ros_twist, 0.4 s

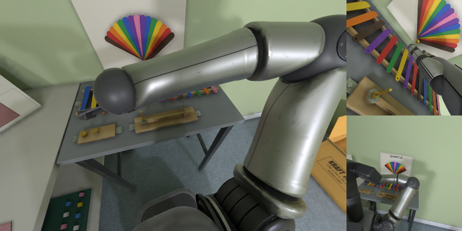R 405 -19 95, 11 -6 -99, 97 -22 12, 25, tips 47 87 63, 23 121 81, 4 128 86, -15 122 82. Base. Camera 121 -27 389, 58 -21 -79, -34 -94 0

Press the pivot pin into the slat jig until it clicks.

twist: {linear: {x: 0.047, y: -0.018, z: -0.129}, angular: {x: -0.16, y: -0.70, z: -0.41}}
gripper: {position: 0.025}
thumb: {thumb_x: 0.000, thumb_y: 0.000, thumb_z: 0.000}
index: {index_x: 0.000, index_y: 0.000, index_z: 0.000}
middle: {middle_x: 0.000, middle_y: 0.000, middle_z: 0.000}
ring: {ring_x: 0.000, ring_y: 0.000, ring_z: 0.000}
cmd_vel: {linear: {x: 0.000, y: 0.000}, angular: {z: 0.000}}
